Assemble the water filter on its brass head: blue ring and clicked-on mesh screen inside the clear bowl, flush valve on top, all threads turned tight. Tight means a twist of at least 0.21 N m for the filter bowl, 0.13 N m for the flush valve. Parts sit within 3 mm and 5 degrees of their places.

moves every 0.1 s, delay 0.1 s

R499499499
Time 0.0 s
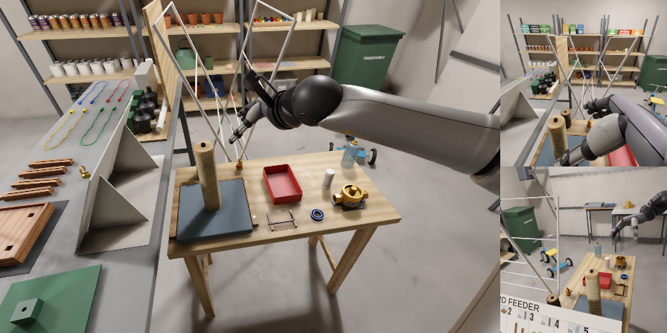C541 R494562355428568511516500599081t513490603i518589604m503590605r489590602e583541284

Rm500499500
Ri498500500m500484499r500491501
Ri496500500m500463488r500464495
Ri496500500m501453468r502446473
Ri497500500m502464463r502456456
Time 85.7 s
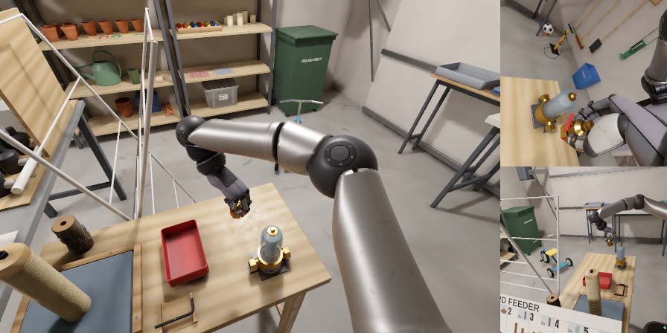C541 R492607337499600500579500438019t513523604i520554605m505554605r492536547e531552310

Rt502523492i498489496m500488495 B483489472
Rt502524491
Rt502525491i498488496
Rm499487494
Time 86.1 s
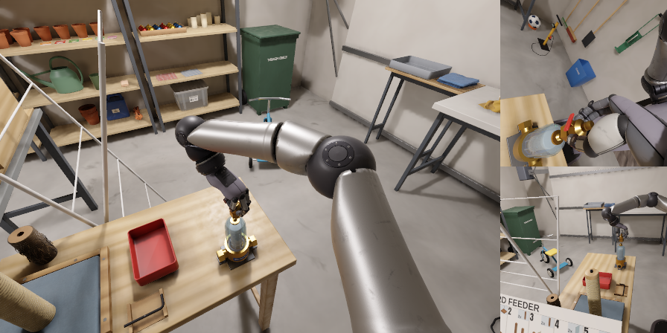C541 R491607337499600500579501438018t513523604i520554605m505554605r492536547e530552311

hold
Rt503524491
hold
hold
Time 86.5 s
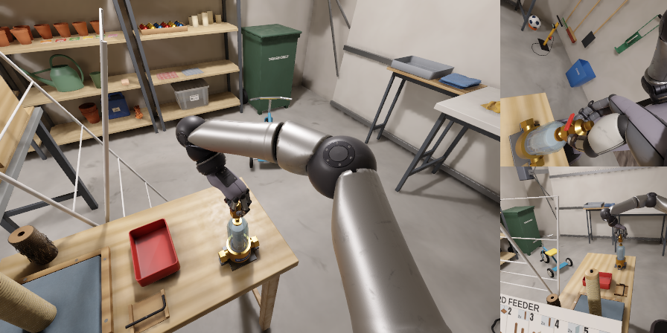C541 R492607337499600500579500438018t513523604i520554605m504554605r492536547e532552310

hold
hold
R500501498
R500502498
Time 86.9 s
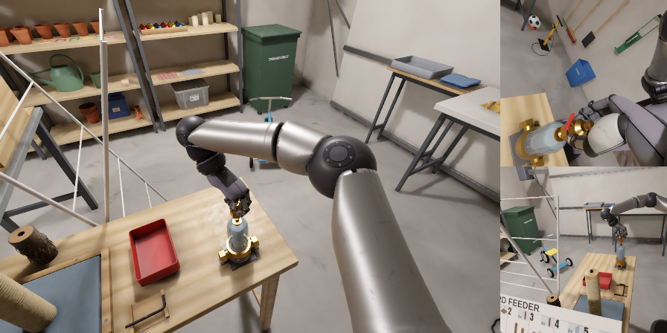C541 R492607337500600500579500438018t513523604i520554605m504554605r492536547e532552310

R500504498499500499500
R500504499
R500504499
R500504499
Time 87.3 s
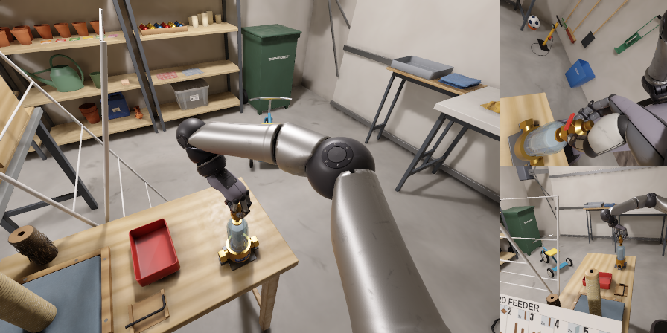C541 R492608337500600499579499438018t513523604i520554605m504554605r492536547e532553310

R500504498
R500504498
R500504498
R500505499
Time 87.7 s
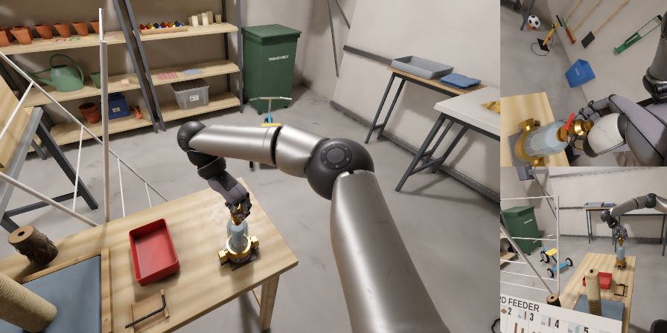C541 R492610337500600499579499438018t513523604i520554605m504554605r492536547e532553310

R499505499t501524491m501488495
R499505499
R499505499
R500504500
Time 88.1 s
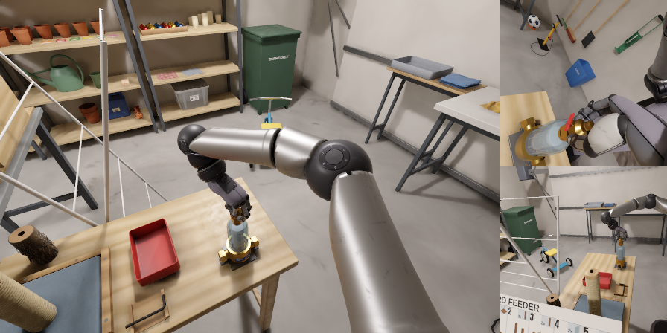C541 R492612337500600499579499438018t513523604i520554605m505554605r492536547e532554311

R500499500
hold
hold
hold
hold
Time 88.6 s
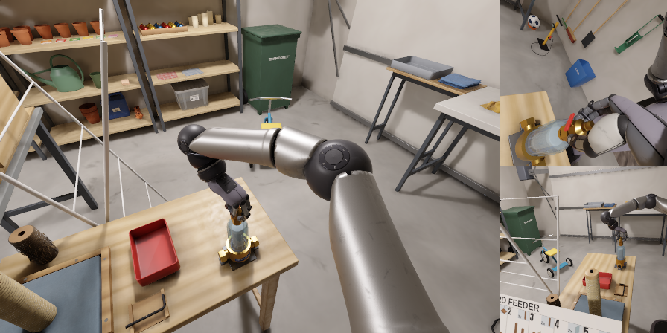C541 R492611337500600499579499438018t512523604i520554605m506554606r492536547e531554311

hold
R500499500500511500500t502521492i498489496m499488495
R500500500500525500500t502519494i498490497m499489496
R500500500500545500500t502518494i498491497m499490496
R500500499500560500500
R500500499500570500500t503517495i498492497m500491496
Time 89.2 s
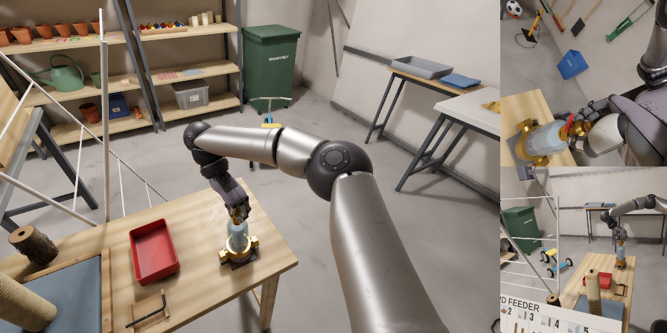C541 R492612337500600499557499418019t512523604i520554605m505554606r492536547e534555311

R500500499500574500500e543502499
R500499500500576500500t503518494i498491497m500490496
R500499500499577500500t503521493i499490497m500488496
R500499500499577500500t504524491i498488496m500487494
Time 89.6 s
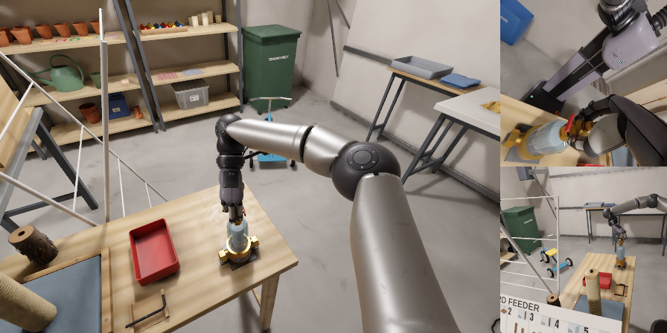C541 R492612337500600500479500402019t512523604i520554605m505554605r492536547e549555310

R500499500499577501500t504525491i498487496m500486494
R500499500499577501500
R500499500500577501500t504524491
R500500500500577501500t504523492e535469466
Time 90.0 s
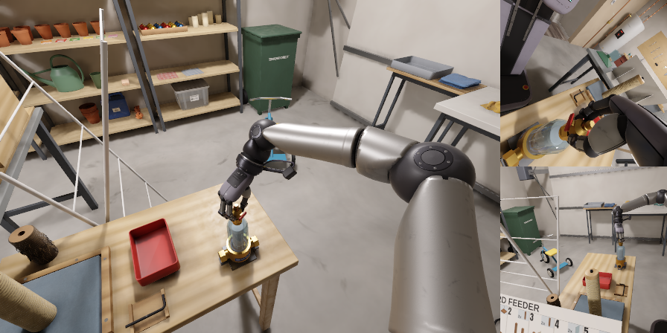C541 R492612337500600500412500452018t512524604i520555605m506555605r492536547e566549302

R499500499500575501500t503521492i498488496m499487495
R498500498500571502500t502520493m499488495
R498500498500566502500t502519494i498489497m499489496
R499500499500563501500m500490496
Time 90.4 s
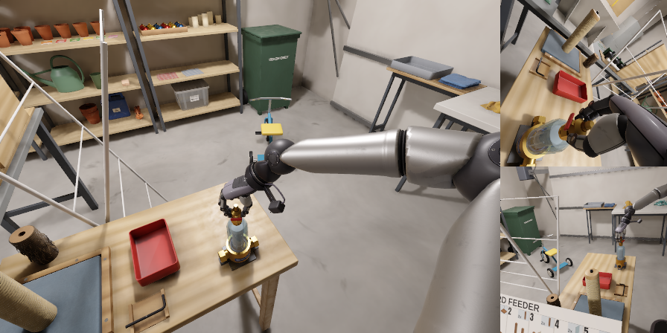C541 R491612337500600500405500532019t513523604i520554605m505554605r492536547e564531291

R500499500500562501500i499491497
R501499500501561500500
R502499500501555500500
R501499500502546499500t505519495i499493498m500491497
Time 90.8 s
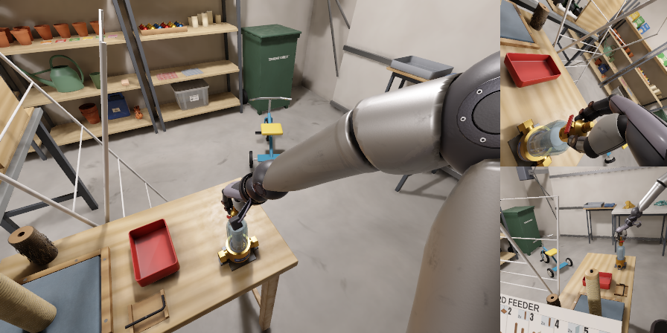C541 R491612336499600499440500580019t511522604i520553605m505554605r492536547e537514278

R501499500501530500500
Rt504518494
Rt504517495
Rt504515496m499491497
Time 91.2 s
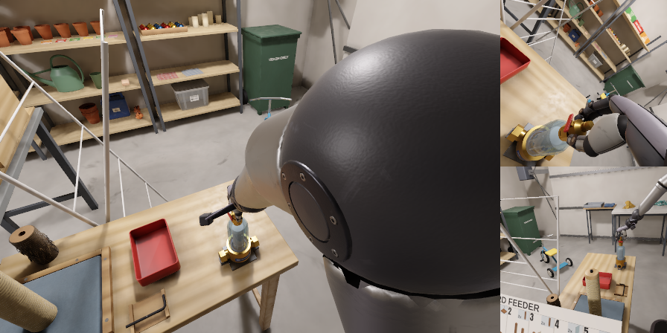C541 R492612337499600500477499597019t512523605i520554605m506554606r492536547e514513267

Rt503515496i498493498m499492497
Rt502514496
Rt501508498i499496499m500496499
Rt500501500i501500500m501500500
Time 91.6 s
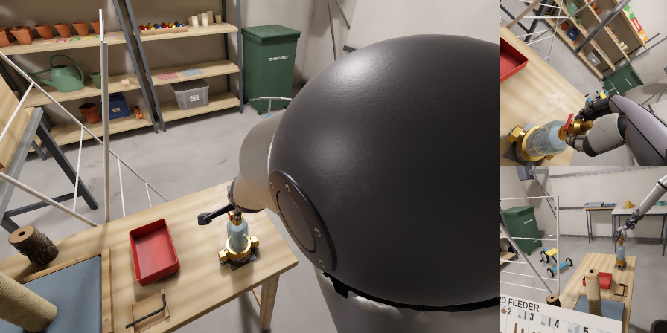C541 R492612337499600501478499598019t514522605i520554605m505554606r492536547e513513266

Rt500499500i501501500m501502500
Rt500498500i500503500m500503500
Rt500497500i500504500m500504500
Rt500494500i500507500m500508500r500499502
Rt499496500i500505500r500498505
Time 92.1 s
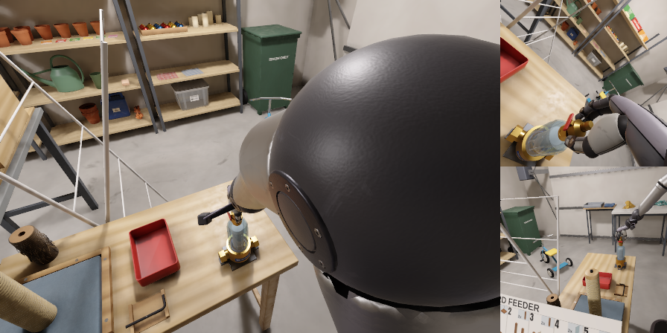C541 R492612337499600501478499598026t513519605i520558605m505558606r492536547e513513266

Rm500504500r500498506
Rm500501499r500498505
Rr500500504
R499498499500497500500r500500503
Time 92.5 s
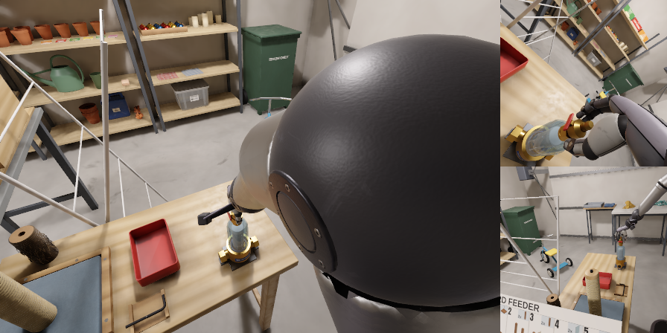C541 R492612337499600501478499598035t513516605i520562605m505563605r492534553e513513266

R500494499500491500500
R500490499499477500500
R500488499499461500500
R500489500499447500500t500501500
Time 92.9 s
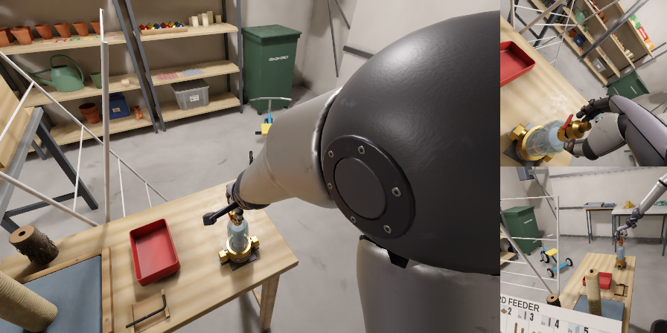C541 R492610337500600499458501591035t513515605i520562605m505563605r492534555e527512271

R500493500500439500500e624541553
R500496501501435501500e616567555
R501497502501433501500
R502498503501431501500
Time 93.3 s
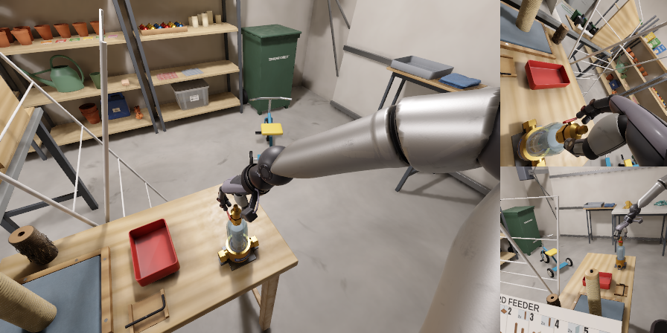C541 R491608336501600499413501550034t513516605i520562605m505563605r492534555e555521284

R503498503501431501500
R502499501500430502500
R501498500500430502500
R499499498500429502500
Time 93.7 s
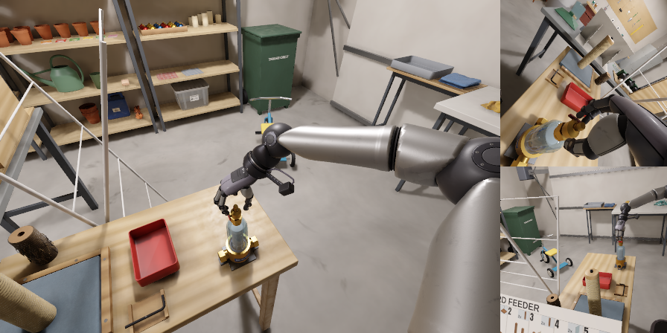C541 R492608337501600500406501466034t513516605i520562605m505563605r492534555e567547301

R499499498500429501500
R498499498500429500500
R499499498500429500500
R499500498500429500500
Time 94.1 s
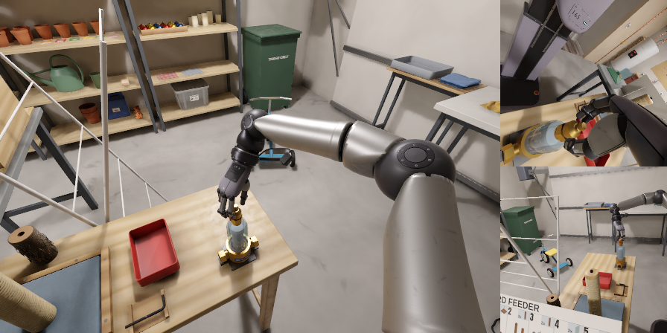C541 R492608337499600501450500413034t513516605i520562605m505563605r492534555e555552307

R499503498500430500500
R499507498500436499500
R499515498500451499500
R499521498500468499500
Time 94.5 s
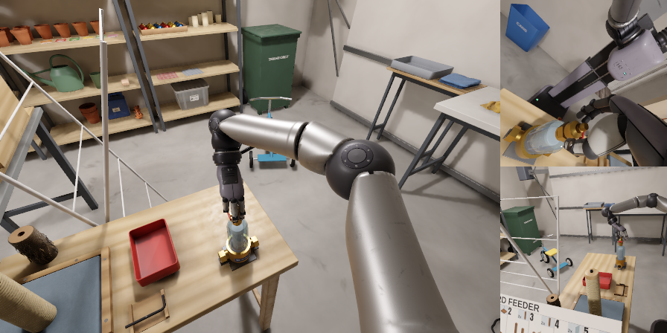C541 R492610337499600500529500404034t513516605i520562605m505563605r492534555e537554311

R499521499500482499500
R499516499501491499500
R500509499
hold
